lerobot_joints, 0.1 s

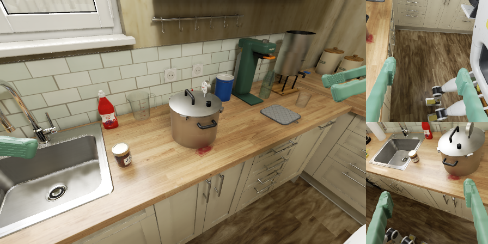R joints 116 122 -48 127 -62 47 -78, 338 -496 436, 66 51 -55, 51 -84 -17, 124. L joints 109 50 -46 123 -65 42 -91, 387 98 416, -22 -81 -54, -97 23 5, 107. Torso joints 489. Camera 181 -40 591, 72 -37 -59, -46 -89 0
{"right_j1.pos": 115.7, "right_j2.pos": 122.3, "right_j3.pos": -47.8, "right_j4.pos": 126.8, "right_j5.pos": -61.6, "right_j6.pos": 46.8, "right_j7.pos": -78.0, "right_grip.pos": 100, "left_j1.pos": 109.2, "left_j2.pos": 49.9, "left_j3.pos": -45.6, "left_j4.pos": 123.4, "left_j5.pos": -64.8, "left_j6.pos": 42.2, "left_j7.pos": -91.1, "left_grip.pos": 86, "t1.pos": 488.6}

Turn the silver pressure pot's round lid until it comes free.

{"right_j1.pos": 118.2, "right_j2.pos": 118.9, "right_j3.pos": -53.3, "right_j4.pos": 127.4, "right_j5.pos": -55.4, "right_j6.pos": 40.4, "right_j7.pos": -74.7, "right_grip.pos": 100, "left_j1.pos": 104.6, "left_j2.pos": 48.1, "left_j3.pos": -45.5, "left_j4.pos": 123.2, "left_j5.pos": -61.4, "left_j6.pos": 38.0, "left_j7.pos": -84.5, "left_grip.pos": 78, "t1.pos": 488.5}
